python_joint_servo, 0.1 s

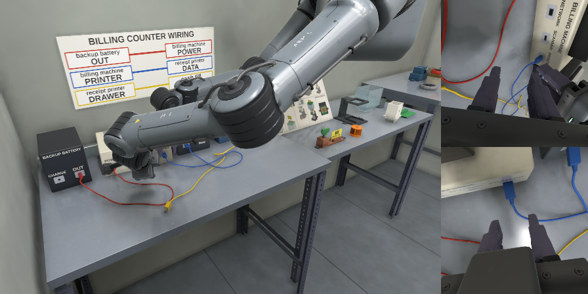R joints 36 -10 -42 56 -11 -92 108, 560 11 92, 15 -26 -95, -84 -53 1, 40. L joints 50 39 -68 66 -49 18 -58, 568 156 108, 15 -73 -66, 21 -63 75, 40. Torso joints 588. Base. Camera 250 851 560, 12 -88 -46, -99 -13 -1
right.servo_j([0.631, -0.172, -0.725, 0.973, -0.191, -1.611, 1.880])
right.gripper.move(0.040)
left.servo_j([0.872, 0.673, -1.194, 1.150, -0.859, 0.320, -1.015])
left.gripper.move(0.040)
torso.move(0.588)
base.move(0.000, 0.000, 0.000)

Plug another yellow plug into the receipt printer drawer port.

left.servo_j([0.832, 0.717, -1.148, 1.268, -0.855, 0.163, -0.845])
